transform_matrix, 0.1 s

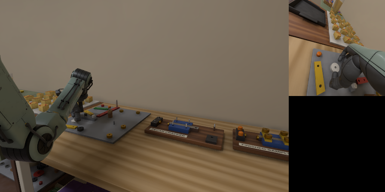R 579 259 25, 0 0 -100, 51 86 0, 29, tips 22 23 128, 22 89 131, 8 52 89, -13 48 79. Base. Camera -17 -432 362, 87 43 -24, 44 -90 0
matrix: -0.863 0.506 0.002 0.579 0.506 0.863 0.000 0.259 -0.001 0.001 -1.000 0.025; gripper: 0.029; thumb: 0.022 0.023 0.128; index: 0.022 0.089 0.131; middle: 0.008 0.052 0.089; ring: -0.013 0.048 0.079
base: 0.000 0.000 0.000

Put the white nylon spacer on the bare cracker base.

matrix: -0.863 0.506 0.002 0.579 0.506 0.863 0.000 0.259 -0.002 0.001 -1.000 0.023; index: 0.021 0.089 0.130; middle: 0.008 0.053 0.090; ring: -0.013 0.048 0.080
